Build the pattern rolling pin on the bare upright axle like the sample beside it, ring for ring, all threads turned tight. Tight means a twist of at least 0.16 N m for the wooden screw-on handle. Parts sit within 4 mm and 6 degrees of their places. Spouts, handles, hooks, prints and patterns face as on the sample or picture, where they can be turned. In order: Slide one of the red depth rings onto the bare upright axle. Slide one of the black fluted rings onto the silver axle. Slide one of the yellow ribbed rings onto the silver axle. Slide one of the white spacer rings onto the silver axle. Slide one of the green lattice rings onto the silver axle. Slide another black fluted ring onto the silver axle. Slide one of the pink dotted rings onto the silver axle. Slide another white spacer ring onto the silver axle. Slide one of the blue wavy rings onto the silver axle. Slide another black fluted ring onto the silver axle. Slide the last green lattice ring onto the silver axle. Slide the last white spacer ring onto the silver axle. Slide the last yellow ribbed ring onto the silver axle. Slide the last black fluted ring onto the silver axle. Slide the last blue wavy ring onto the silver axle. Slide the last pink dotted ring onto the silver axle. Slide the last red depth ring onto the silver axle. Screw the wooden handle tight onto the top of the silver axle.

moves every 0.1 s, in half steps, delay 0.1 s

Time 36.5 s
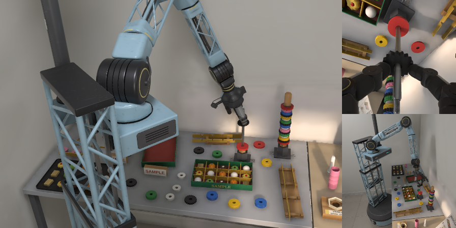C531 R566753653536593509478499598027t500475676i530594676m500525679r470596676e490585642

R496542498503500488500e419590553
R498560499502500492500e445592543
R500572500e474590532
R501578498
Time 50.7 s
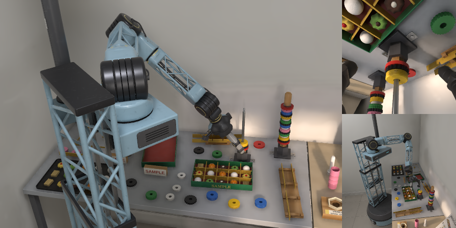C531 R554780645541588522452500588130t500421676i530625657m500575678r470624657e443643658

R407500444488472517500t500507500m500489501e465494495
R410504446485470517500t500507500m500489500e471494496
R412506447485468517500t500508500m500488500e474502495
R414508447485468517500t500508500m500489500e474504495
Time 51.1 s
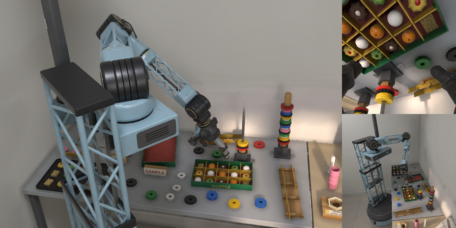C531 R531780631524595521432501574107t500430676i530625657m500560678r470624657e433643657

R416510448484468517500t500509500m500489500e468504494
R416514448482468516500t500509500m500489496e462508491
R412518447481470513500t500509500m500488490e449514486
R410522446482470511500t500509500m500488486e442518482
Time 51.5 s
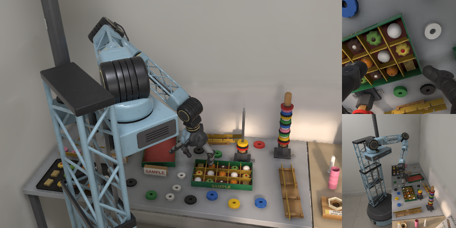C531 R512782620510599513417501555084t500439676i530625657m500546676r470624657e425645655

R410526448482472510500t500509500m500492489e438520478
R418530454485478509500t500509499m500496493e438524476
R430530457488482508500t500510494m500498495
R451526469493488506500t500511490
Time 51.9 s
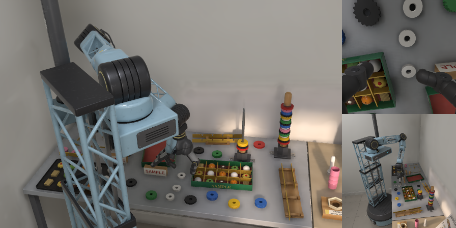C531 R493788609502600503408501538063t500449675i530625657m500535663r470624657e411650650

R471520482497494503500t500511485
R488510492t500509490m500499499
Rt500504500i500497503m500495499r500498502
Rt500498500i500499500m500500501r500501500
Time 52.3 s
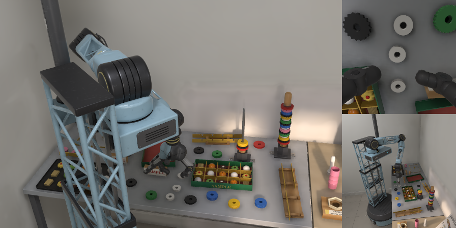C531 R488792605500600500406500534049t500462663i530625657m500534660r470624657e405653648

R502500501t500500496m500501501
R502502501t500500499m500498500r500499500
R500512500t500500499i500503497m500498500r500499500
R501524498t500503498m500497500r500501499e503524497
